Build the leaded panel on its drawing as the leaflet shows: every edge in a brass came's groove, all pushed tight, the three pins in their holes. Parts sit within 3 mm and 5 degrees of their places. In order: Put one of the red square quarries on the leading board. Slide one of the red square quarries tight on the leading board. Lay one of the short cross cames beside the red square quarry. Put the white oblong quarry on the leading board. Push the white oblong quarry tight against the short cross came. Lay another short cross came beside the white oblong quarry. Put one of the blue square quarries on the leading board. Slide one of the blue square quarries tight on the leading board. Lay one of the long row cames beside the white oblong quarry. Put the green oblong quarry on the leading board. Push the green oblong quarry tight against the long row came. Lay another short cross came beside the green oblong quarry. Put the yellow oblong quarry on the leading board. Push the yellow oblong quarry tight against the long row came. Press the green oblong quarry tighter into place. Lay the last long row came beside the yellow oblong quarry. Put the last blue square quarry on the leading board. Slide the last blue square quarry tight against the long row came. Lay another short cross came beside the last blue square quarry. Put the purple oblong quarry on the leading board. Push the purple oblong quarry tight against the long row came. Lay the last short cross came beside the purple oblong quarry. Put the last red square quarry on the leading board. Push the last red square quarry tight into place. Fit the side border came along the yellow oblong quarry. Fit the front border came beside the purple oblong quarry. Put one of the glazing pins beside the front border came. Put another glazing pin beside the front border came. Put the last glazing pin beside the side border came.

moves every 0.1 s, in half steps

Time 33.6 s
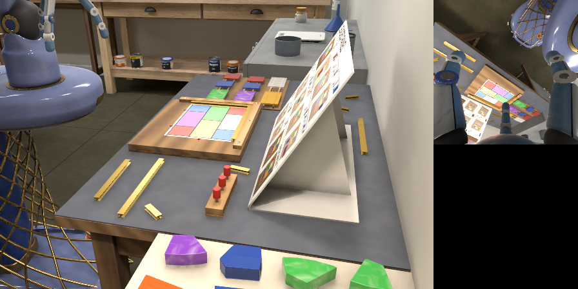C526 R415542480501600500509500600142t500418647i571541647m429541647e357459533

hold
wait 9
R500494500
R500480500e500482500
R500464500e500464500
R500454500e500456500
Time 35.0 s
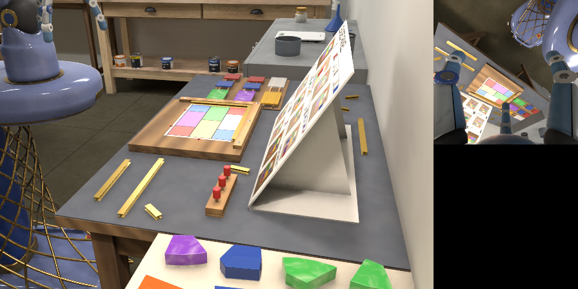C526 R415536480501600500509500600142t500418647i571541647m429541647e356455533

R500454500e500458500
R500460500e500458500
R500474500e504464499
hold
hold
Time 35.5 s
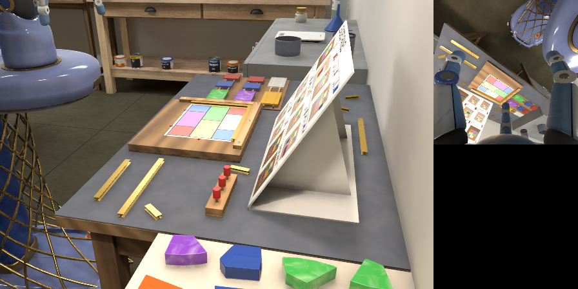C526 R415529480501600500509500600142t500418647i571541647m429541647e357446533

hold
hold
hold
B501501499
B506503497
B514507494
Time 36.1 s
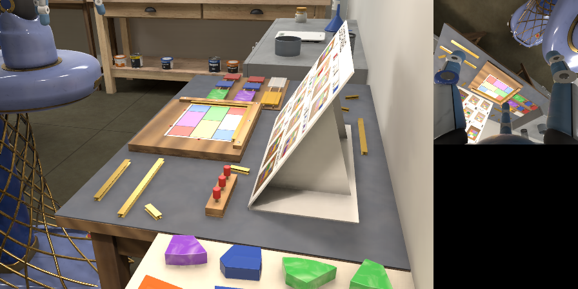C526 R416529480501600500509500600142t500418647i571541647m429541647e358446533

B522511489
B529515486
B535518483
B540520480
B544522479
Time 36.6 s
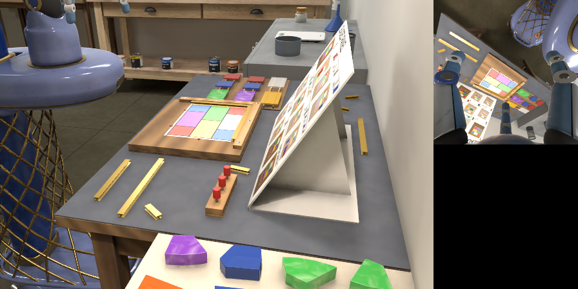C526 R431529483501600500515500599142t500418647i571541647m429541647e375446540

B545522479
B545522478
B544522478
B541521480
B536518483
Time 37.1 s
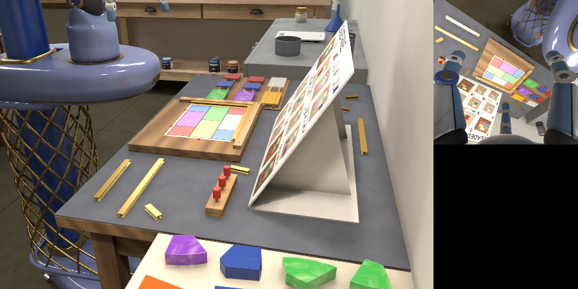C526 R451529487501600500523500597142t500418647i571541647m429541647e401446547

B530515486
B523512489
B516508492
B508504496
hold
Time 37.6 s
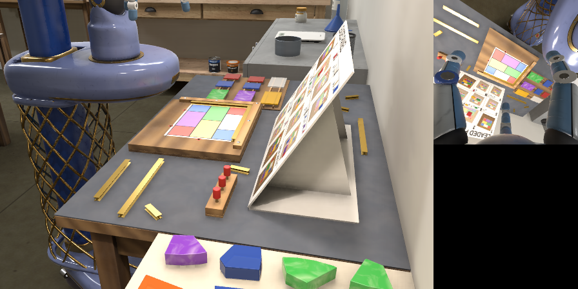C526 R461529487500600500526500596142t500418647i571541647m429541647e413446550

hold
hold
hold
R512508514500506500500t500504500i496498500m504498500
R524520532500514500500t500510500i492495500m508495500
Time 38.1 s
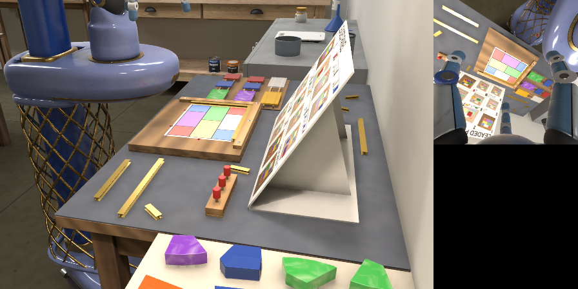C526 R462530489501600500528500596142t500419647i570540647m430540647e413446550

R541532552500524500500t500512500i490494500m510494500
R554542570500532500500t500510500i491495500m509495500
R562548579500536500500t500507500i491495500m509495500
R564550582500538500500t500505500i491495500m509495500
R564552582502538499500t500505500i491495500m509495500
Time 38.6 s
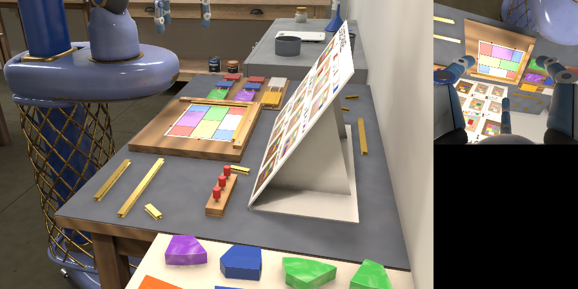C526 R477542507499600499555501583111t500435647i555532647m445532647e417446550

R566552583502538499500t500506500i491495500m509495500
R566550583502538499500t500507500i491495500m509495500
R566550583500538497500t500508500i491494500m509494500
R566552583500538497500t500508499i491494498m509494498
R566552583502538499500t500508500i496498500m504498500
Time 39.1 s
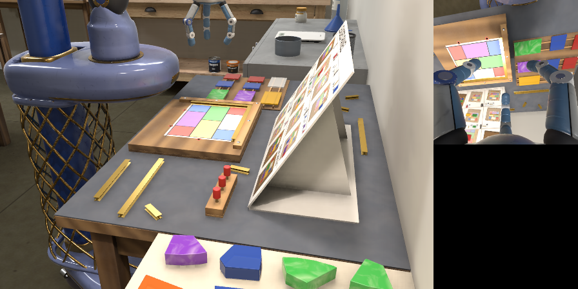C526 R495556530499600499582501558083t500445647i541523647m459523647e432446549

R567550582502538499500t500508500i496498499m504498499
R566550583500538497500t500509499
R564550582502538496500t500504500
R566552581502538496500t500501500i498499500m502499500
R567552582500538497500t500502500i499500500m501500500
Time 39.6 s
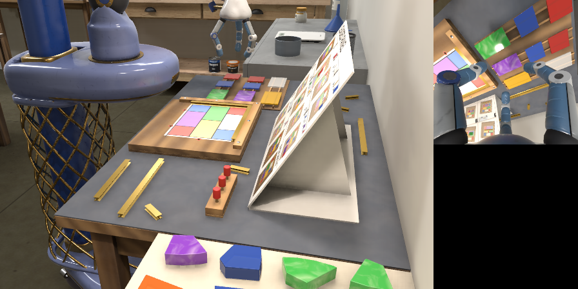C526 R513571553499600499597501525071t500455646i537521646m463521646e455452553

R567552585502538499500t500502499
R566550583502538499500t500502499
R566550581500538497500
R564550579502536496500
R559548573502532496500
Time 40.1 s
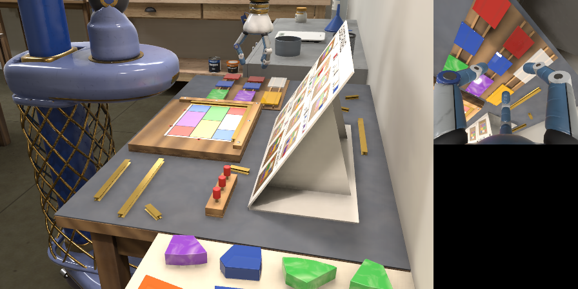C526 R531585575499600500599501488069t500457646i537522646m463522646e475465565

R543540550500522497500
R525530529500514497500
R512516511
hold
hold
